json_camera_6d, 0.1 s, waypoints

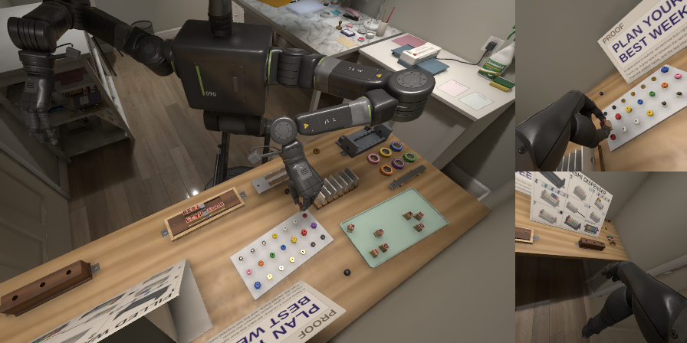R -548 -131 657, 0 59 81, -15 80 -58, 96, tips 15 -12 123, 21 106 124, 4 106 125, -13 107 122, -28 104 102. L 122 94 659, 8 68 73, -53 -59 60, 3, tips 16 -34 124, 16 -59 125, 7 -45 63, -11 -43 56, -22 -42 51. Base. Camera 694, 0 -59 -81
{"right": {"position": [-0.548, -0.131, 0.657], "rotation": [0.988, 0.126, -0.090, -0.155, 0.798, -0.582], "gripper": 0.096, "thumb": [0.015, -0.012, 0.123], "index": [0.021, 0.106, 0.124], "middle": [0.004, 0.106, 0.125], "ring": [-0.013, 0.107, 0.122], "little": [-0.028, 0.104, 0.102]}, "left": {"position": [0.122, 0.094, 0.659], "rotation": [-0.843, 0.436, -0.316, -0.533, -0.594, 0.602], "gripper": 0.003, "thumb": [0.016, -0.034, 0.124], "index": [0.016, -0.059, 0.125], "middle": [0.007, -0.045, 0.063], "ring": [-0.011, -0.043, 0.056], "little": [-0.022, -0.042, 0.051]}, "base": [0.000, 0.000, 0.000]}

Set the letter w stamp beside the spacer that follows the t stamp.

{"right": {"position": [-0.548, -0.132, 0.657], "rotation": [0.988, 0.125, -0.091, -0.155, 0.797, -0.584], "gripper": 0.096, "thumb": [0.015, -0.012, 0.123], "index": [0.021, 0.106, 0.124], "middle": [0.004, 0.106, 0.125], "ring": [-0.013, 0.107, 0.122], "little": [-0.028, 0.104, 0.102]}, "left": {"position": [0.023, 0.081, 0.669], "rotation": [-0.842, 0.436, -0.316, -0.534, -0.599, 0.596], "gripper": 0.000, "thumb": [0.016, -0.045, 0.120], "index": [0.017, -0.048, 0.121], "middle": [0.007, -0.044, 0.064], "ring": [-0.011, -0.044, 0.055], "little": [-0.022, -0.042, 0.051]}, "base": [0.000, 0.000, 0.000]}
